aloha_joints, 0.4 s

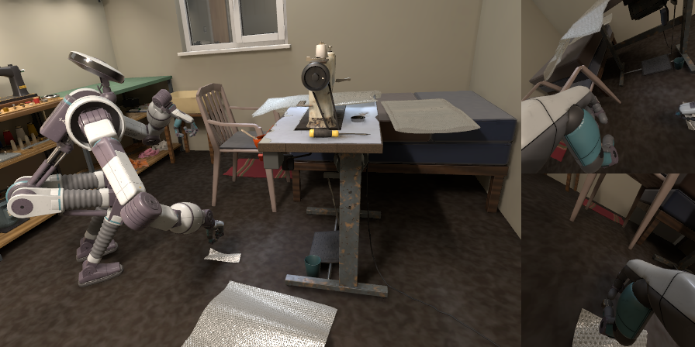R joints 54 57 -52 101 34 -24 20, 599 -284 83, -4 7 -100, 87 49 0, 7, tips 24 38 133, 26 76 136, 9 56 79. L joints 96 32 -43 139 46 -115 56, 630 51 603, -9 2 -100, -96 25 9, 14, tips 24 -34 133, 26 -82 135, 8 -55 93. Torso joints 16. Base. Camera 88 -1825 1132, 44 81 -39, 86 -50 -8
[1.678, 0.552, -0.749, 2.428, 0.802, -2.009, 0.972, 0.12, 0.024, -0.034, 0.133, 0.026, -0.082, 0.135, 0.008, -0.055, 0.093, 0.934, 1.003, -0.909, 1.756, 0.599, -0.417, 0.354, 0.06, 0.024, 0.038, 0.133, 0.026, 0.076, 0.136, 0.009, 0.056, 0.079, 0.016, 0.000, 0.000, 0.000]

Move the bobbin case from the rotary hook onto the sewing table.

[1.677, 0.554, -0.748, 2.429, 0.801, -2.008, 0.972, 0.12, 0.024, -0.034, 0.134, 0.025, -0.082, 0.135, 0.008, -0.055, 0.093, 0.932, 1.002, -0.907, 1.757, 0.595, -0.419, 0.356, 0.00, 0.025, 0.044, 0.131, 0.028, 0.069, 0.133, 0.009, 0.056, 0.079, 0.016, -0.005, -0.007, -0.231]
